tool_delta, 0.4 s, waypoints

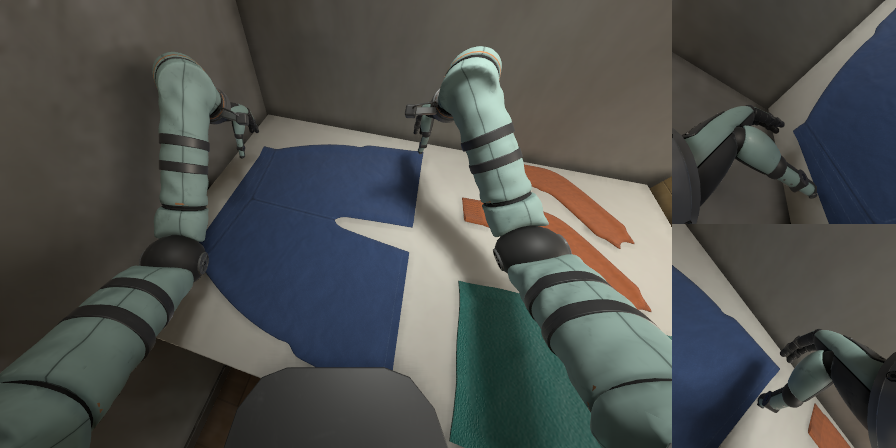R 206 353 470, 0 100 0, 11 0 99, 59, tips 13 3 104, 18 75 106, 3 76 105. L -218 360 473, 0 100 0, -12 0 -99, 81, tips 13 9 104, 18 -88 105, 3 -88 105. Base. Head 0 42. Camera 1231, 0 84 53, 100 0 0

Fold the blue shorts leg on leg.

R495518517500500505496t500502500i500498500m500497500 L496478514501500505483t500483501i500513501m500510500 B500500500
